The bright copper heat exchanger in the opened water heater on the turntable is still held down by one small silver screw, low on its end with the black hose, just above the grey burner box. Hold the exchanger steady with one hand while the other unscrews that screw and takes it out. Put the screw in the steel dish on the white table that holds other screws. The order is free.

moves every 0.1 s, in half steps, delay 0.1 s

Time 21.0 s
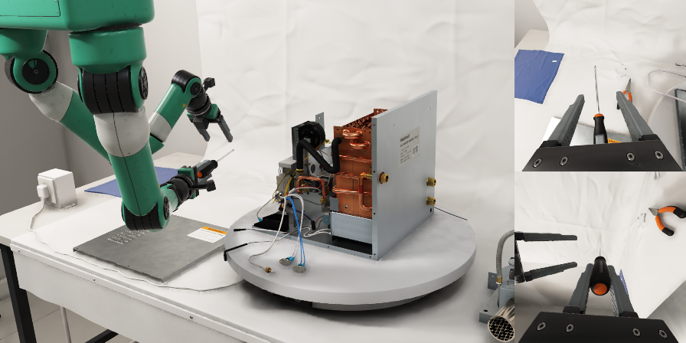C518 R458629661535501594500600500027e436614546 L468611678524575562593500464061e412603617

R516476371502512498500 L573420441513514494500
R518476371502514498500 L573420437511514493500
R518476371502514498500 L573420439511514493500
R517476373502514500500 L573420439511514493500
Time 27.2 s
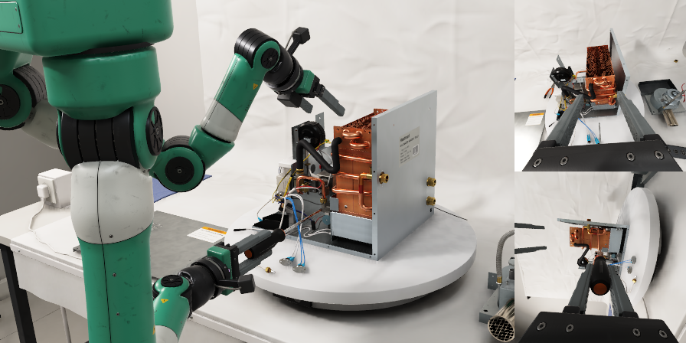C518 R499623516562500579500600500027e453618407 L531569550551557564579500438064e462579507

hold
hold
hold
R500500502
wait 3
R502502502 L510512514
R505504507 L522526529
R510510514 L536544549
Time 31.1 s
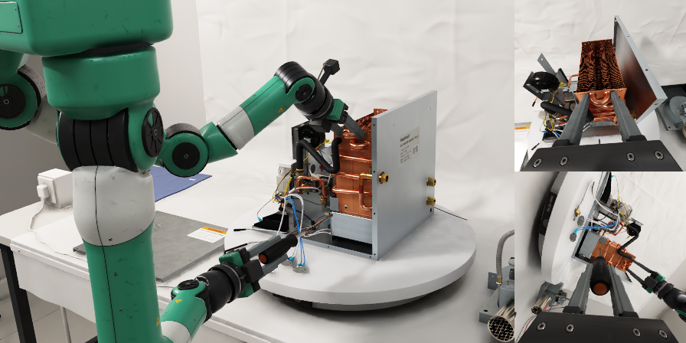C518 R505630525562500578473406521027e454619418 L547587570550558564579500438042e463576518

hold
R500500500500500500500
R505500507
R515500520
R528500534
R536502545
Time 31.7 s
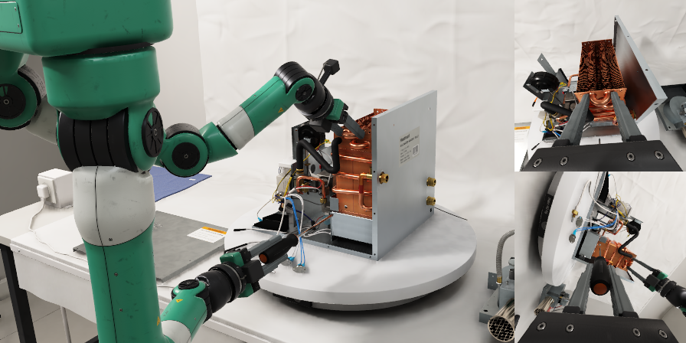C518 R505630526562500578474405520027e454619419 L547587570550558564579500438042e463576518

R536502545
R531502539
R522500529
R515500520
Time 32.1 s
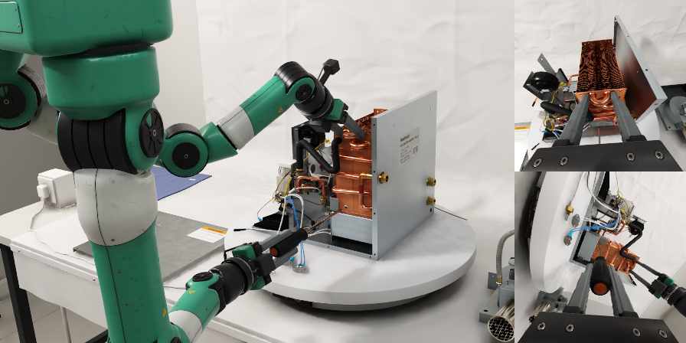C518 R510630532562500578474405520027e456620426 L547587570550558564579500438042e463576518

R510500514
hold
hold
hold
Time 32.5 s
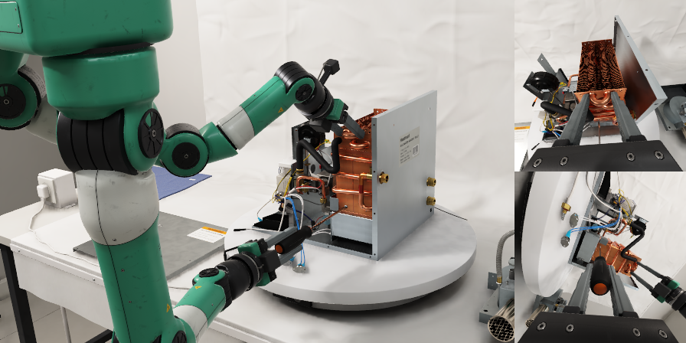C518 R513630535562500578474405520027e457620430 L547587570550558564579500438041e463576518

hold
R503500505
R505500507
hold
R503500505
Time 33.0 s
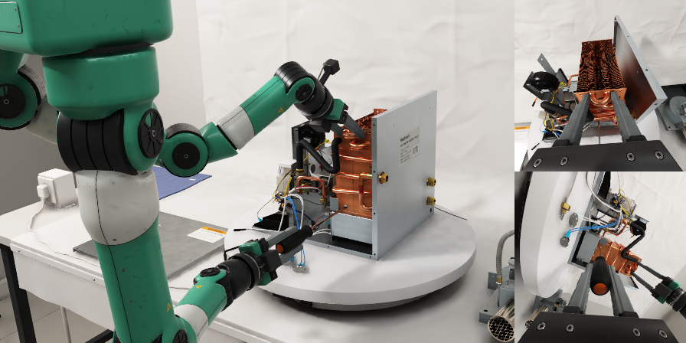C518 R513630536562500578474406520027e457619430 L547587570550558564579500438041e463576518

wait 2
R503498505
R505498507
R507498509
R507500509497500495500
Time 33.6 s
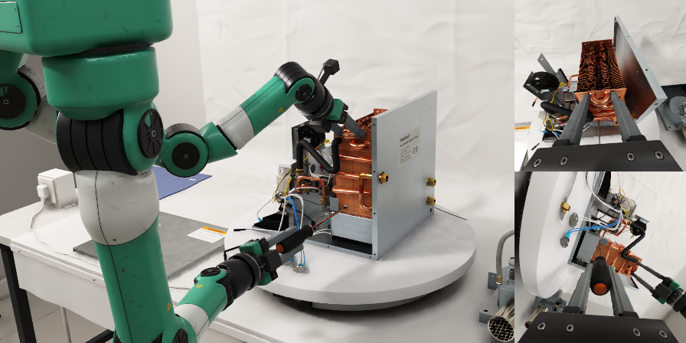C518 R513630536562500578474405520027e457619430 L547587570550558564579500438041e463575518

R507498509472500466500
R507498509445500430500
R507498509421500400500
R507498509416500394500
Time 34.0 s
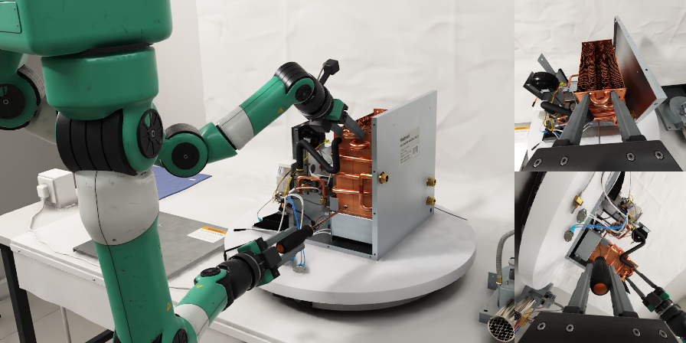C518 R513630536562500578456417535027e457619431 L547587570550558564579500438041e463575518

R507498509436500419500
hold
R507498509485500480500
hold
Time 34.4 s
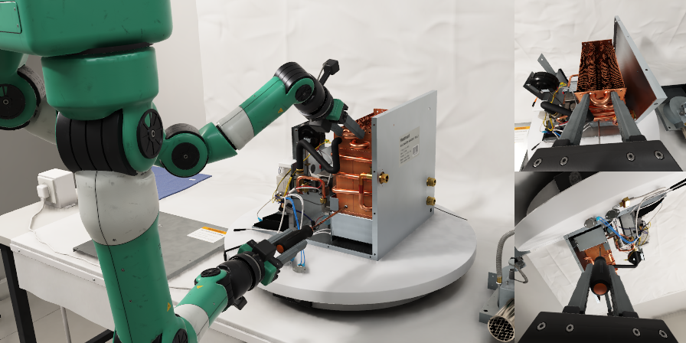C518 R513631536562500579429456555027e457619431 L547587570550558564579500438041e463576518

hold
hold
hold
R507498509469500461500
R507498509440500423500
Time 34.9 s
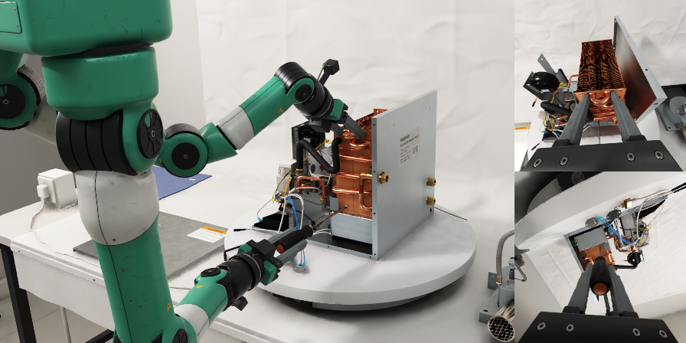C518 R513631536562500579429458556027e457619431 L547587570550558564579500438041e463576518

R507498509416500392500
R507496509407500382500
R507496509405500380500
R507496509406500378500
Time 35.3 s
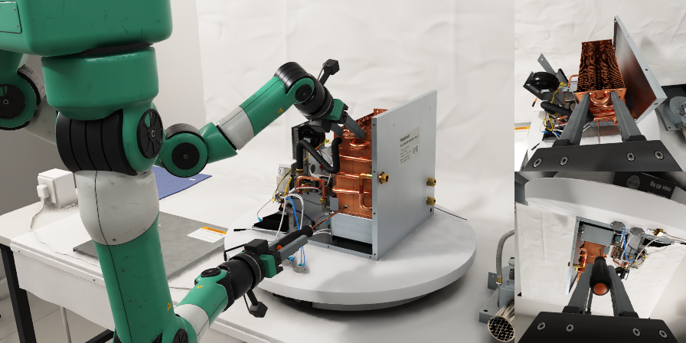C518 R514631536562500579424524560027e457619431 L547587570550558564579500438041e463576518

R507496509406498378500
R505496511404498378500
R505496511404500378500
R505498511404500378500
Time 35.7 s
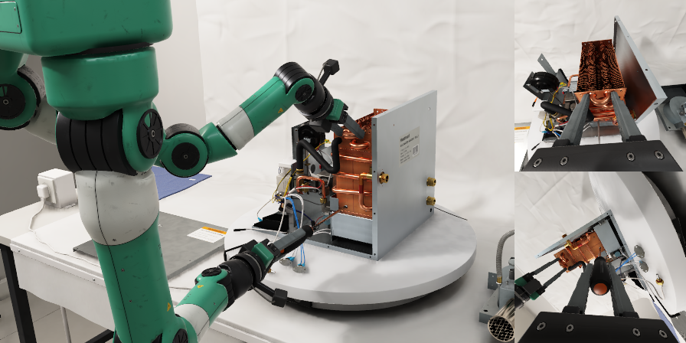C518 R514630536562500578463588529028e457619431 L547587570550558564579500438041e463576518

R505498511404498378500
R505498509403498380500
R505500509403498380500
R505500509403498380500
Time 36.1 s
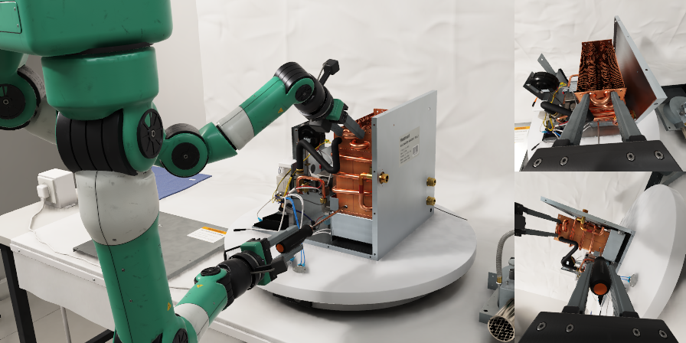C518 R514630536562500578526594479028e457619431 L547587570550558564579500438041e463575518

R505502509404498378500
R505502509403500380500
R507502509404500378500
R507502509403500380500
